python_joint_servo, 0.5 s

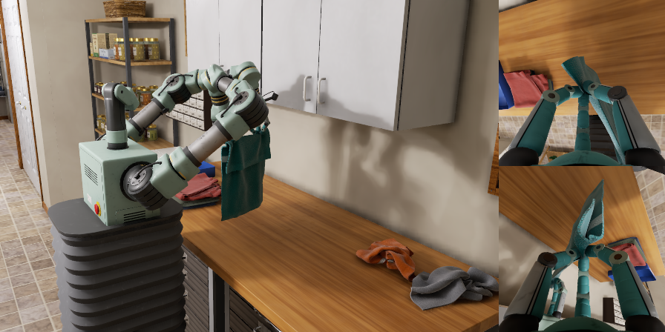R joints 130 23 -86 104 -102 109 120, 425 -32 389, 32 12 -94, -34 94 1, 6, tips 0 -9 147, 12 6 146, -7 8 146. L joints 131 2 -112 56 -101 111 -58, 597 32 390, 32 12 -94, 35 -94 0, 2, tips 0 10 147, -1 -7 144, -10 -2 145. Torso joints 449. Base. Camera -418 -1452 765, 53 80 -28, 84 -55 1
right.servo_j([2.276, 0.395, -1.495, 1.819, -1.780, 1.911, 2.090])
right.gripper.move(0.006)
right.move_thumb(0.000, -0.009, 0.147)
right.move_index(0.012, 0.006, 0.146)
right.move_middle(-0.007, 0.008, 0.146)
left.servo_j([2.282, 0.027, -1.947, 0.981, -1.761, 1.942, -1.005])
left.gripper.move(0.002)
left.move_thumb(0.000, 0.010, 0.147)
left.move_index(-0.001, -0.007, 0.144)
left.move_middle(-0.010, -0.002, 0.145)
torso.move(0.449)
base.move(0.000, 0.000, 0.000)

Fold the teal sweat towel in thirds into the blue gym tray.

right.servo_j([2.264, 0.400, -1.496, 1.842, -1.786, 1.899, 2.109])
right.gripper.move(0.017)
right.move_thumb(0.000, 0.014, 0.132)
right.move_index(-0.015, -0.009, 0.127)
right.move_middle(0.016, -0.009, 0.126)
left.servo_j([2.270, 0.040, -1.937, 1.011, -1.773, 1.927, -0.972])
left.gripper.move(0.017)
left.move_thumb(0.000, -0.013, 0.133)
left.move_index(-0.018, 0.011, 0.126)
left.move_middle(0.014, 0.008, 0.128)
torso.move(0.461)
